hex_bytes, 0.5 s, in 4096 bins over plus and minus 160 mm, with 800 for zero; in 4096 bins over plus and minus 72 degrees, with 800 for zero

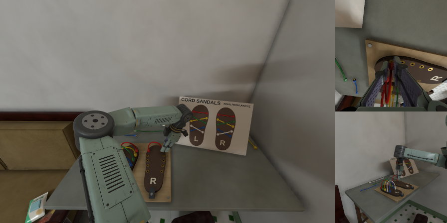R -16 549 477, -36 93 -1, 18 6 -98, 12. Base. Camera 608, 0 54 84, 100 0 0

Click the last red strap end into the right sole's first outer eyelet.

82D7FF81D800800800FFF800800800
